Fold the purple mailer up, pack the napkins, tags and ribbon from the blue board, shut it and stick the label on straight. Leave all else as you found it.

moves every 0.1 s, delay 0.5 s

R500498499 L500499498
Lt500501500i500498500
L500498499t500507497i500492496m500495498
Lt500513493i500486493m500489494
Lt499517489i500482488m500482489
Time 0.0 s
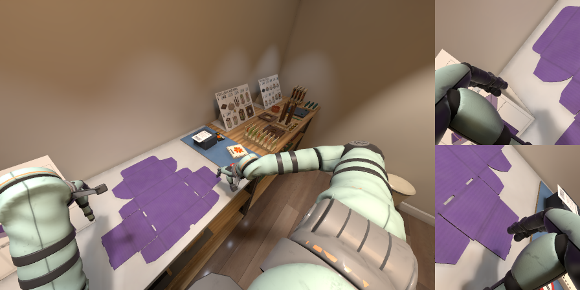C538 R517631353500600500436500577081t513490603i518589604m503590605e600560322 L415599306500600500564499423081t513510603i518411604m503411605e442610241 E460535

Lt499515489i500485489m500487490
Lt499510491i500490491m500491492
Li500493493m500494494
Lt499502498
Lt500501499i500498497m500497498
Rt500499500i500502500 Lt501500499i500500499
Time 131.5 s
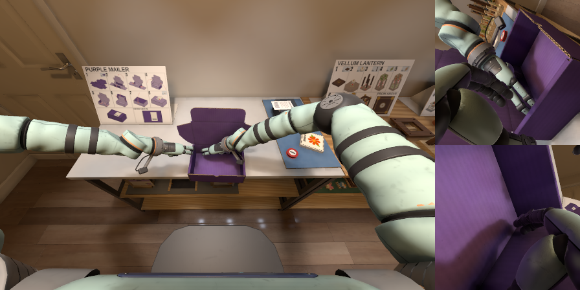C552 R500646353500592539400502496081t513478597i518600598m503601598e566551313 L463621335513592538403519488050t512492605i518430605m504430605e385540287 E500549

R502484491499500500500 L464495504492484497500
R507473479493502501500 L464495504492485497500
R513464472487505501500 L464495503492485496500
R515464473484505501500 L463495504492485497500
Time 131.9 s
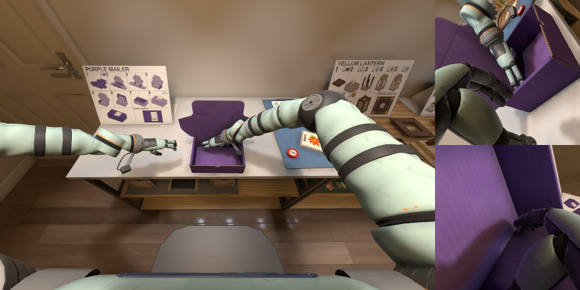C553 R500646362499592539400502494081t513478597i518600598m503601598e558550313 L447619336511595529410521463050t512492605i518430605m504430605e380535278 E500549

R516467477482505501500 L465496503492486497500
R521471482482505502500 L480497502495491498500
R527475486483506502500e511477494
R539483488489508503500e536489494 L501499499
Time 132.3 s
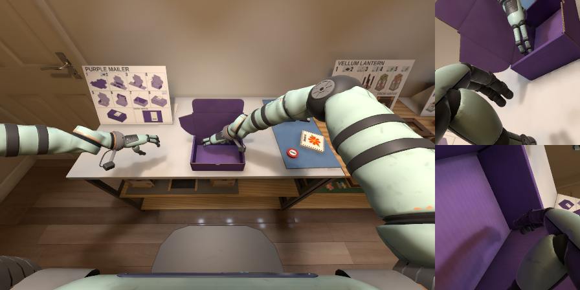C553 R503635355499595530400500497081t513478597i518600598m503601598e562537313 L430618338511598519423520440050t512492605i518430605m504430605e378529272 E500549

R550491490495511504500e553496491
R554494491498513504500e558500486
R555496491500513504500e556501481
R553496491501512504500
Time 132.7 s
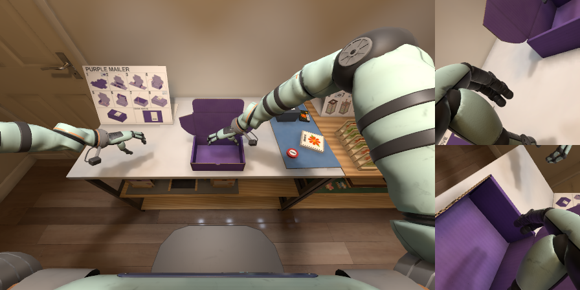C552 R512622346498600506400497505081t513478597i518600598m503601598e565522310 L421617339513598513432518429050t512492605i518430605m504430605e379525271 E500549

R552496491500512503500
R552496491500513503500
R553497491501513504500
R553497492501512504500e539508466
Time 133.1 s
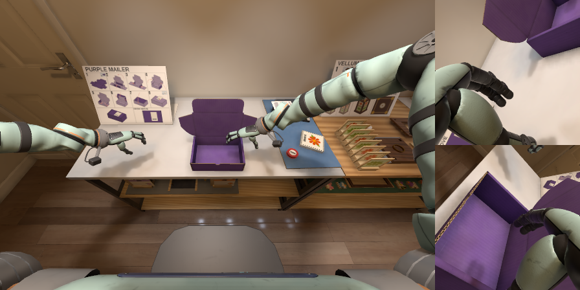C553 R533620343492600503403491524081t513478597i518600598m503601598e590521304 L420617339512598513432518429050t512492605i518430605m504430605e378525271 E500549

R549497493501512503500e533508467
R530497495e518505480
R510498497500502500500
hold
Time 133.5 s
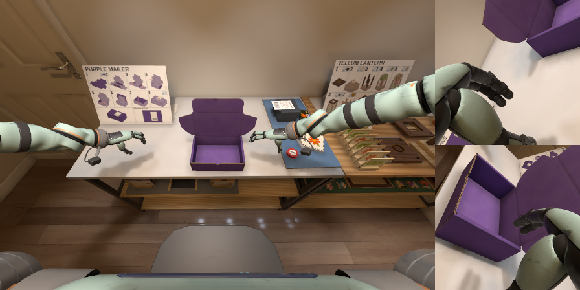C553 R554618340488599506409486540081t513478597i518600598m503601598e606521294 L420617339512598513432518429050t512492605i518430605m504430605e378525271 E500549

R498499500
hold
hold
R500498498 L501498498
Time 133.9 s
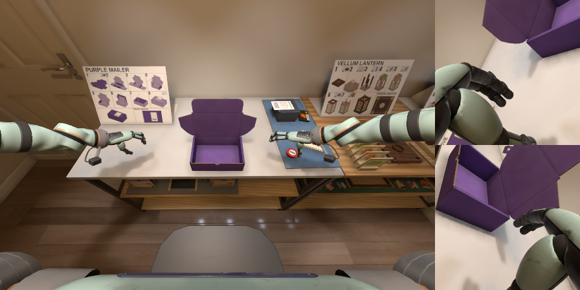C552 R570617338485598509416482552081t513478597i518600598m503601598e619524281 L420617339512598513432518429050t512492605i518430605m504430605e378525272 E500549

R500498497 L501497497
hold
hold
hold
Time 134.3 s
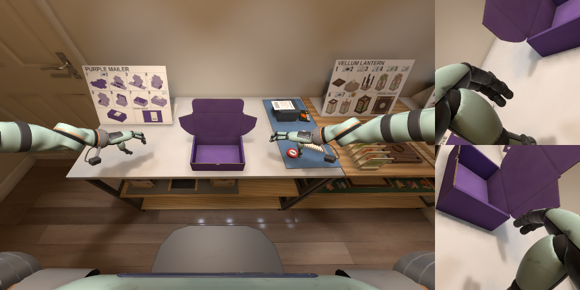C553 R570618337486599509416483552081t513478597i518600598m503601598e620524280 L420617339512598513432518429050t512492605i518430605m504430605e378525271 E500549

B500495503
B501484510
B503470518
B504458525
B505449531
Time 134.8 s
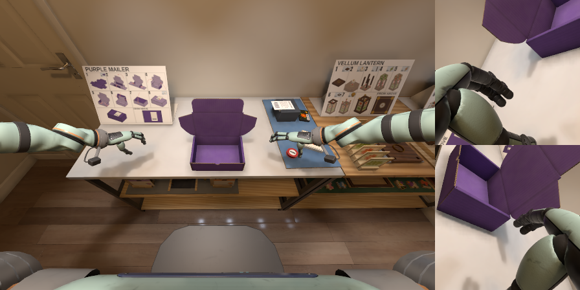C553 R570617337486599509416483552081t513478597i518600598m503601598e620524280 L420617338512598513432518429050t512492605i518430605m504430605e378525271 E500549

R505500499500500501500 B506443534
B506442535
B506445534
B505451530
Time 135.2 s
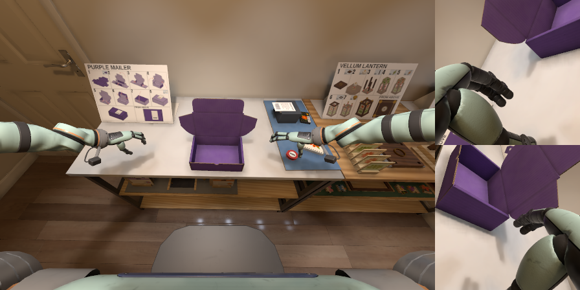C552 R571617337486599509416483552081t513478597i518600598m503601598e625524282 L422617339513598513432518429050t512492605i518430605m504430605e383525270 E500549

B504460524
B502473516
B501488508
hold
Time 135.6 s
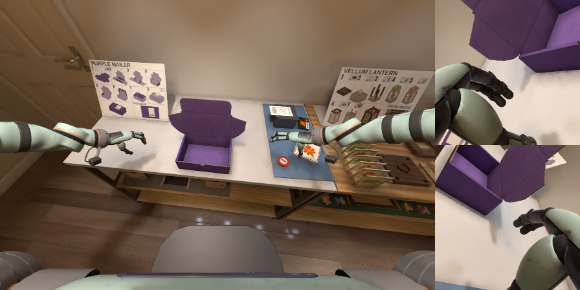C552 R569618337485598509416482552081t513478597i518600598m503601598e621524282 L420616339512598513432517429050t512492605i518430605m504430605e379525270 E500549

hold
hold
hold
hold
